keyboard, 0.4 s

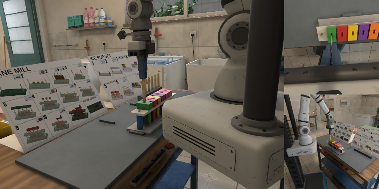R -4 136 760, 0 100 0, 51 0 86, 2. Base. Camera 1171, -1 26 96, 100 5 0

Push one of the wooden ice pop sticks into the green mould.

> f48 x2
